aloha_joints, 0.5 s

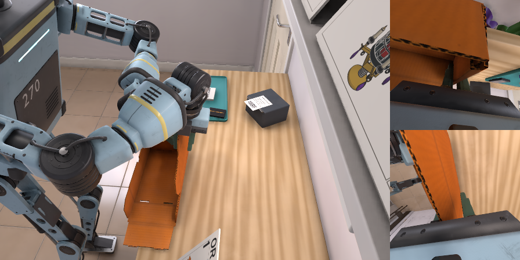R joints 94 21 -74 77 85 -104 -35, 519 -111 186, -11 2 -99, 99 0 -11, 27. L joints 81 21 -100 107 23 -83 -83, 483 40 39, 67 0 -74, 0 100 0, 9. Torso joints 498. Base. Camera 613 -734 811, -7 74 -67, 99 10 0
[1.412, 0.361, -1.737, 1.876, 0.403, -1.450, -1.454, 0.08, 1.640, 0.362, -1.292, 1.347, 1.483, -1.808, -0.603, 0.24, 0.498, 0.000, 0.000, 0.000]

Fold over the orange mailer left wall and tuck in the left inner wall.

[1.404, 0.360, -1.742, 1.872, 0.390, -1.446, -1.445, 0.00, 1.637, 0.354, -1.292, 1.326, 1.490, -1.813, -0.615, 0.51, 0.499, 0.000, 0.000, 0.000]
